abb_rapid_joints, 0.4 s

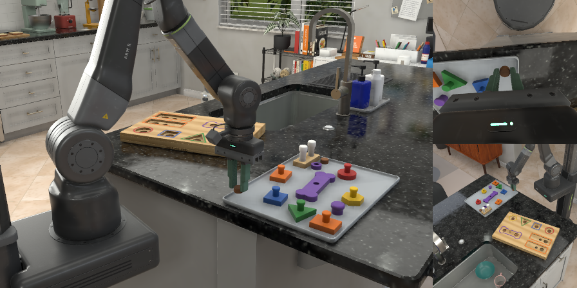R joints 8 30 112 0 38 -22, 398 -114 50, -1 0 -100, -23 97 0, 23. Torso joints 524. Base. Camera -248 -881 531, 56 75 -35, 80 -60 -1
MoveAbsJ [8.1,29.6,112.5,-0.1,38.3,-21.6], vmax, fine, tool0;
g_MoveTo 22.8;
Set_torso [524.3];
Set_base [0.0,0.0,0.0];

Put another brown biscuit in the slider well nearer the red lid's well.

MoveAbsJ [1.3,26.2,112.1,0.2,41.9,-15.3], vmax, fine, tool0;
g_MoveTo 18.9;
Set_base [0.0,-0.1,0.0];
